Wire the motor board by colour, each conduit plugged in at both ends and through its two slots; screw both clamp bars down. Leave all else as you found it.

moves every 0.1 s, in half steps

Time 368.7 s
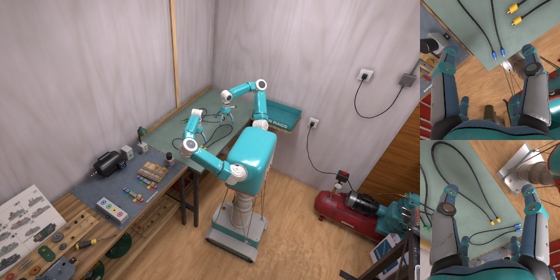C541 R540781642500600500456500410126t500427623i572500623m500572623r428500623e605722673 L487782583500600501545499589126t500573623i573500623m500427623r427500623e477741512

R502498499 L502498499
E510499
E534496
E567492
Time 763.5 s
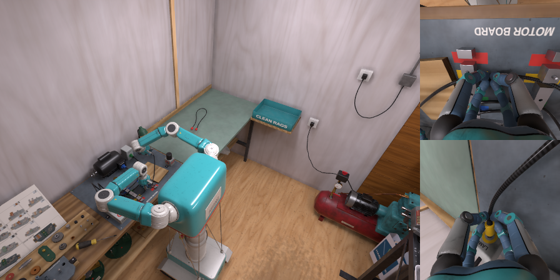C541 R393832598524578558408536489014t500489623i509500622m500517623r482500624e447762581 L403835513505599509521507403006t500509623i510500623m500490623r490500623e370776443

R492496507
R489498509
R489498509
R489498509 Lt500500501
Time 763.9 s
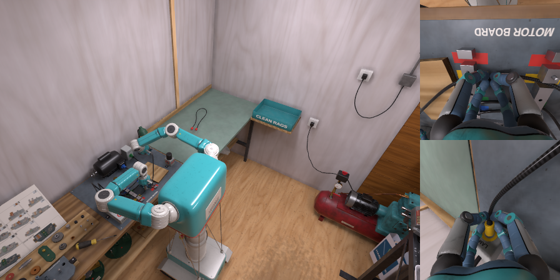C541 R392832599524578558408537489014t500489623i509500622m500517623r482500624e446764580 L403835513505599509521507403006t500510622i510500623m500490623r490500623e370776443

R485498511 L500498500499500498500i499500500
R482498513
R483498514
Rm500465475
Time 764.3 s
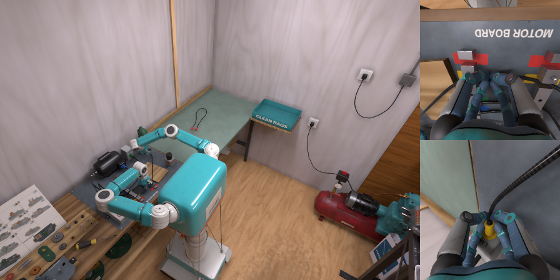C541 R391831599525578558408537489014t500489623i509500622m500517623r482500624e445765578 L404835513506599508521507402006t500509623i510500623m500490623r490500624e370776443

hold
hold
R489498509
R492498507t500524484m500466475r536500475
Rt500516489i480500484m500473483r528500482
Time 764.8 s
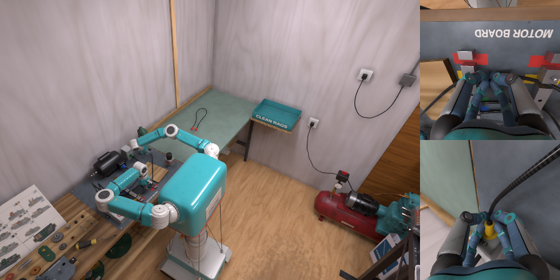C541 R391831599525578558408537489014t500489623i509500622m500517623r482500624e445765579 L403835513506599508521507402006t500510623i509500623m500490623r490500624e370776443

R492498507t500501497i498500496m500491495r511500494
Rt500490500i512500500m500504499r497500499
Rt500488501i515500501m500506500r496500499
R494498506t500488501i515500501m500506500r495500499
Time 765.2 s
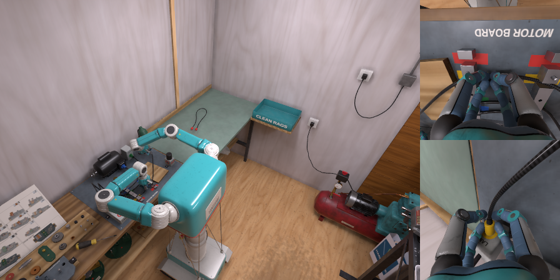C541 R390831600524578558408537489025t500482622i516500622m500520623r480500623e445765579 L403835513506599508521507402006t500510623i509500623m500490623r490500624e370776443

Rt500494501i510500501m500505500r496500500
R497498502t500499500i503500500r495500500
Rr495500501 Lt500500499
Ri498500500m500505501
Rt500501500r495500502
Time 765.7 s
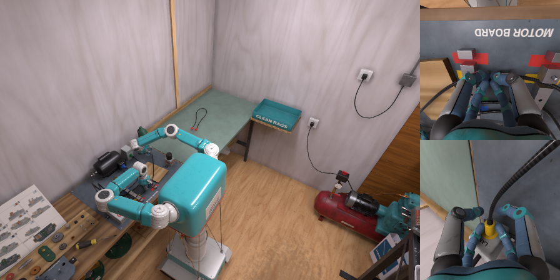C541 R391832600524578558408537489031t500477623i524500623m500522622r479500622e445765579 L403835513506599508521507402006t500510623i509500623m500490623r490500624e370776443

Rm500505502r494500502
hold
R496494500 L498496501t500500501
R492484493 L498478501
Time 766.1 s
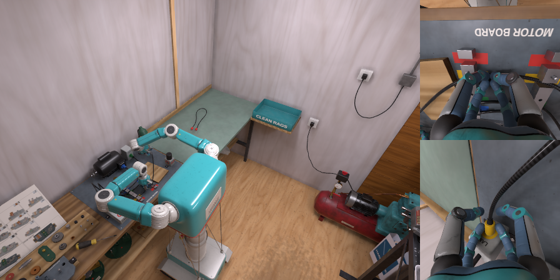C541 R390831600524578558408537489032t500477623i523500623m500523623r478500623e445764579 L403835513506599508521507402006t500510623i509500623m500490623r490500624e370776443

R490472483r494500501 L500458500
R500462472m500501500 L499448494501494502500
R519460464m500498499r496500501 L492446486501488502500t500504500i504500500m500496500r496500500
R540456457m500497499r502500500 L484442472501478502500t500512500i512500500m500488500r488500500
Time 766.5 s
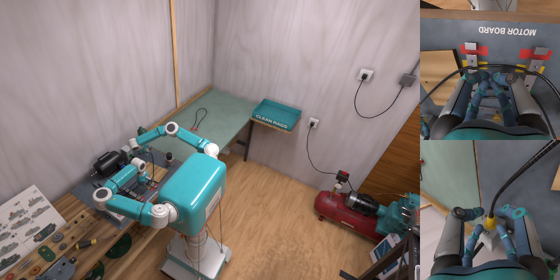C541 R391825595523578558408536488035t500477623i523500623m500526624r473500624e446760578 L402825512505599509525507404007t500510624i510500623m500490623r490500623e369770441

R558452451r504500499e529440518 L476438461501466502500t500513500i514500500m500486500r486500500
R569448447501502502500m500498500r504500499e533436518 L469436449501456502500m500489500
R573446450500506504500t500499500i501500500m500499500r502500499e540440521 L463434443502450503500
R571442460496516514500m500501500 L461432439500446504500
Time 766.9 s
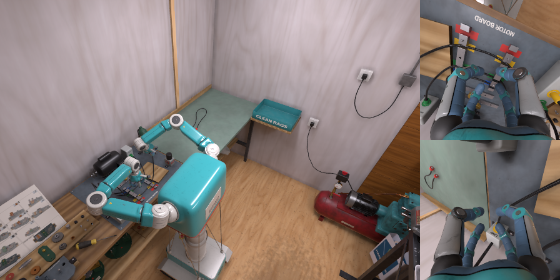C541 R406813583522579558406533491032t500477623i523500623m500523623r477500623e453746583 L394810500499599511558510419033t500523624i523500623m500477623r477500623e368761428

R574436472495526524500m500501500 L460434437500446504500
R574430484494534533500 L461434439502448503500
R571424492490542540500 L461434439504446503500
R570422497488548544500e600448540 L461434439505446504500
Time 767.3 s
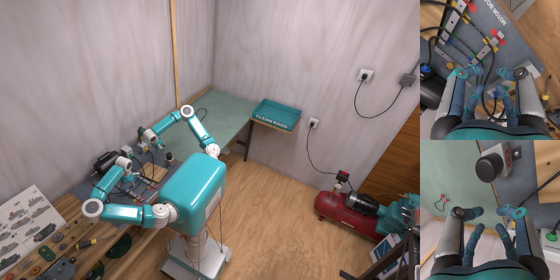C541 R422798579514587548402506517034t500476623i524500623m500524623r477500623e470734592 L385796486492599512586513450033t500523624i524500623m500477623r476500624e370753412

R571422499488550544500 L459434440505448504500e524464432
R571422499485552543500 L459432440506448503500e527466434
R571422499482554542500 L461432439508446502500
R572422501481554540500 L461434439508446502500
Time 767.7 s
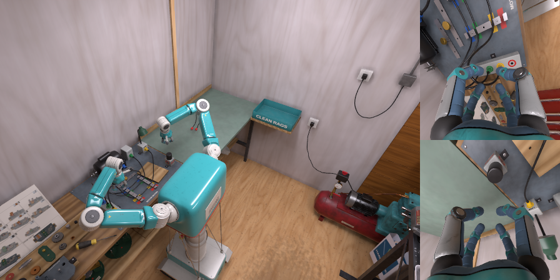C541 R437781579500594534419480555034t500476623i524500623m500524623r477500623e494726599 L375781473485598513598516489033t500523624i524500623m500476623r476500624e376746397

R565422502481554536500 L460434437508448502500
R546434508477554533500 L461434439509448504500
R520448519475556533500 L461440444507450505500
R477468536474556531500 L476462465504470503500
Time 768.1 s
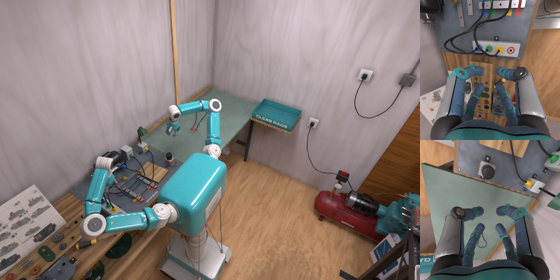C541 R444768582486597520455476586034t500476623i524500623m500524623r477500623e514727603 L367768460478597512595518527033t500523624i524500623m500476623r476500624e382743387

R443488546474550526500 L492486491
R451498532484530516500
R481498511494510506500 L501498502500500500500
hold
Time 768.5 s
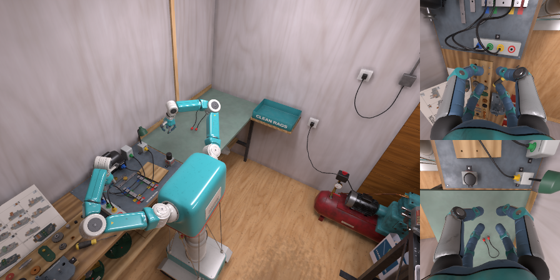C541 R436768587480597513475482595034t500476623i524500623m500524623r477500623e514729605 L366768460478597512594517528033t500523624i524500623m500476623r476500624e382742386

hold
hold
hold
hold
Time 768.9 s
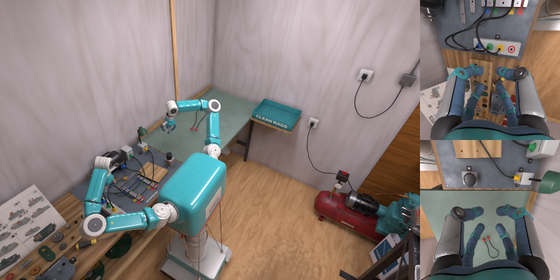C541 R436768587480597513475482595034t500476623i524500623m500524623r477500623e514729605 L367768460478597512594518528033t500523624i524500623m500476623r476500624e383742386

B499500504
B498500511
B498500520
B497500528
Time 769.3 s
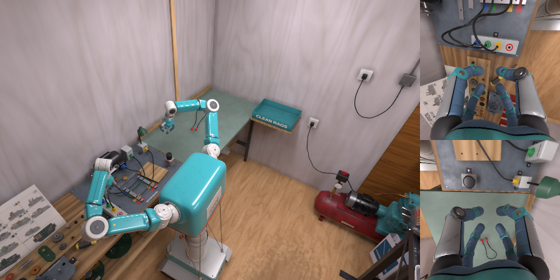C541 R433768585479597513471482594034t500476623i524500623m500524623r477500623e511729605 L368768455478597511593518532033t500523624i524500623m500476623r476500624e386742384

L503498496 B495501534
R500498500 L501498497 B494502541
R500498500 B493503548
R497498499 L499498498 B492505555
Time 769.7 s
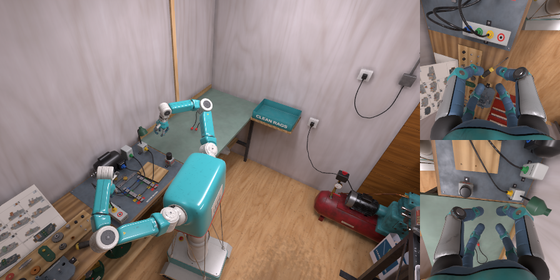C541 R423768578478597510460482590034t500476623i524500623m500524623r477500623e499729607 L374768441477597508589518542033t500523624i524500623m500476623r476500624e399742372

B491506563
B491507571
B490509579
R500498498 L501498498 B490511584
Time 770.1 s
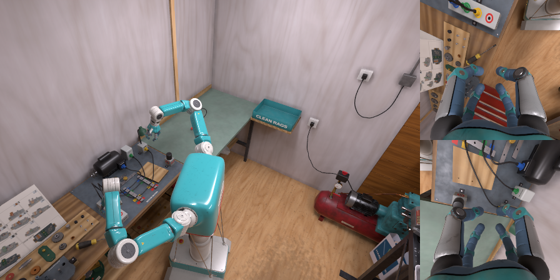C541 R410768564476597506445482582034t500476623i524500623m500524623r477500623e480729606 L387768421476597504580518557033t500523624i524500623m500476623r476500624e422742358

B489512591
B490514597
B491516603
R498498496 L498498498500498500500 B491517604
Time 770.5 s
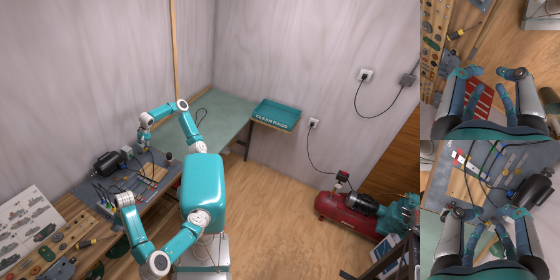C541 R397768543476597501428481567034t500476623i524500623m500524623r477500623e457729601 L407768399475597499565517574033t500523624i524500623m500476623r476500624e455742346

B491518604
R502498502 B491521605
L500498498 B491523602
B490525601
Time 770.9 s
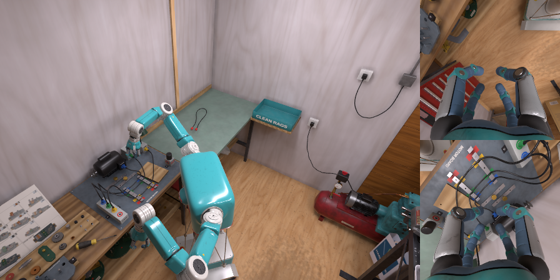C541 R387768518476597495414482548034t500476623i524500623m500524623r477500623e431729589 L432768380477597492544518588033t500523624i524500623m500476623r476500624e491742341

B490527600
B490529597
B491531594
B491533588
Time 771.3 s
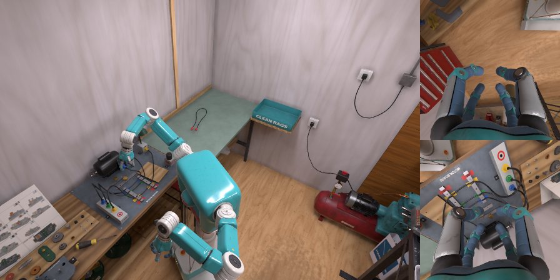C541 R383768493478597489405481527034t500476623i524500623m500524623r477500623e410729572 L458768369479597487523518596033t500523624i524500623m500476623r476500624e525742345

B492535578
B492537570
R500498500 B492539562
B492541553
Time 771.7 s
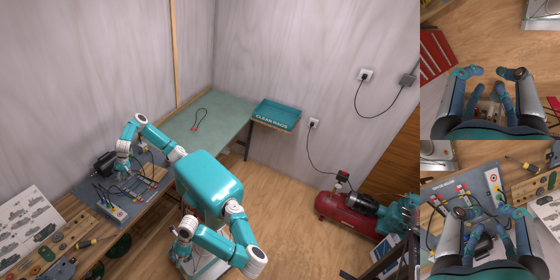C541 R383768475480597486402482511034t500476623i524500623m500524623r477500623e396729555 L478768365481597484507518598033t500523624i524500623m500476623r476500624e550742352

R500498503 L499498502 B493542549
B494544541
B495545527
R500498503 L497498503500502500500 B495546514
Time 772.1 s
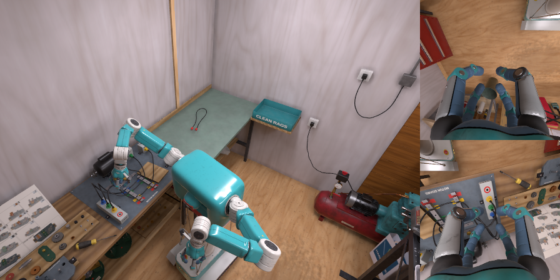C541 R384768462482597484402482500034t500476623i524500623m500524623r477500623e388729543 L490768362483597482497518598033t500523624i524500623m500476623r476500624e564742359

B496547503
R501496504 L500496503
hold
R500498503
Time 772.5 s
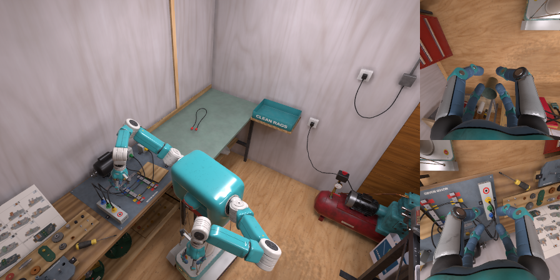C541 R384768462482597484402482500034t500476623i524500623m500524623r477500623e387729541 L489768362483597482497517598033t500523624i524500623m500476623r476500624e565742360

hold
hold
R503496500
hold
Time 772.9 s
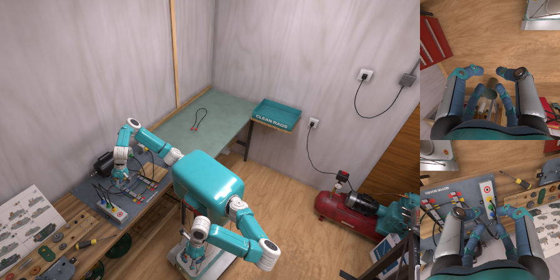C541 R384768463482597484402481500034t500476623i524500623m500524623r477500623e388729543 L489768363483597482498518598033t500523624i524500623m500476623r476500624e564742359

hold
hold
B500500500
B500500501
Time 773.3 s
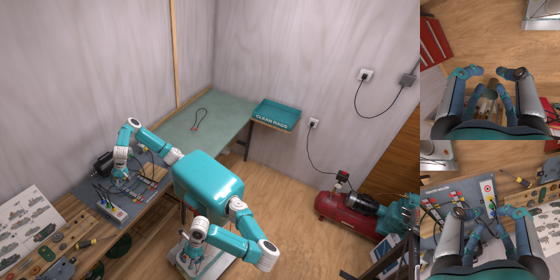C541 R383767464481597484402481502034t500476623i524500623m500524623r477500623e388729543 L486768362482597483499518598033t500523624i524500623m500476623r476500624e562742358

B497500508
B496500511
B497501509
B498501510
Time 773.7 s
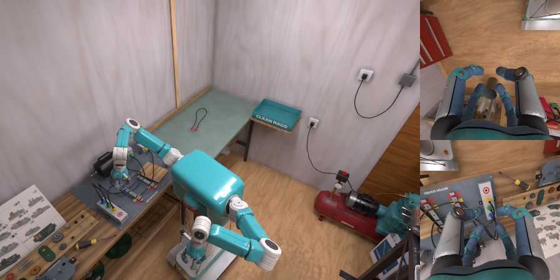C541 R384767462482597484402481499034t500476623i524500623m500524623r477500623e386729541 L490768362483597482497518598033t500523624i524500623m500476623r476500624e565742360

B500502512
B500502513
B500503513
B501503515
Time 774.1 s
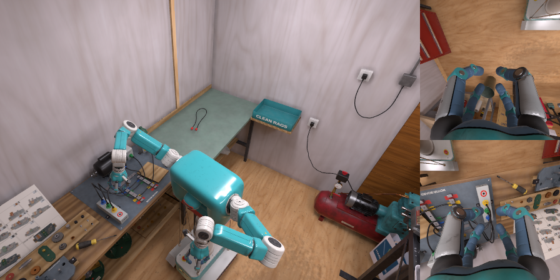C541 R384768457483597483402482496034t500476623i524500623m500524623r477500623e384729537 L494768362484597481493518598033t500523624i524500623m500476623r476500624e569742362

B502504516
B501505516
B501505515
B501506517
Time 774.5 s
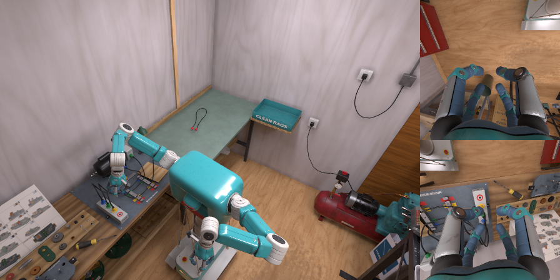C541 R385768450484597482402482490034t500476623i524500623m500524623r477500623e380729530 L500768361485597481487518598033t500523624i524500623m500476623r476500624e574742365

B501507516
B501507516
B501508515
B501509515
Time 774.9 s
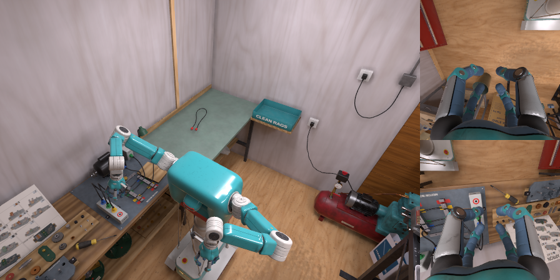C541 R385768444484597481403482485034t500476623i524500623m500524623r477500623e377729524 L505768361486597480482518597033t500523624i524500623m500476623r476500624e579742369

B501509514
B500510512
B500511511
B500511511
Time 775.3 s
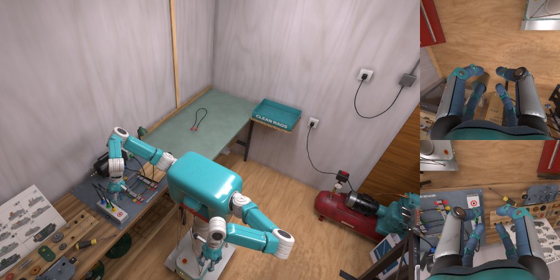C541 R386768441485597481403482483034t500476623i524500623m500524623r477500623e375729520 L507768361486597480480518596033t500523624i524500623m500476623r476500624e582742371

B500500496
B499501485
B498502480
hold
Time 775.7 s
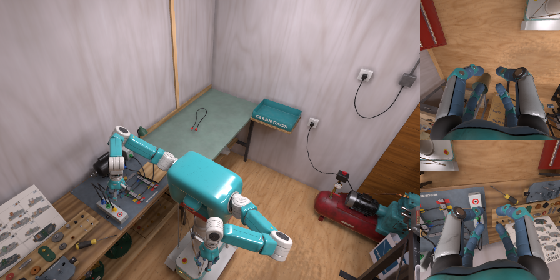C541 R385768444485597481403482485034t500476623i524500623m500524623r477500623e377729523 L504768360486597480483517597033t500523624i524500623m500476623r476500624e579742369

hold
hold
hold
hold
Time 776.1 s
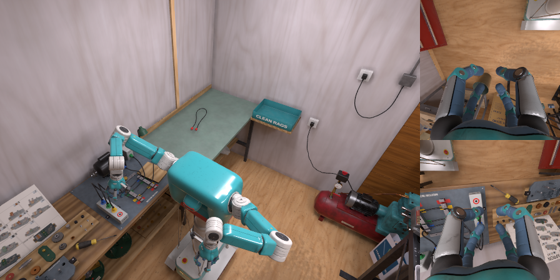C541 R385768445484597481403482486034t500476623i524500623m500524623r477500623e377729524 L504768361486597480483517597033t500523624i524500623m500476623r476500624e579742368

hold
hold
hold
hold
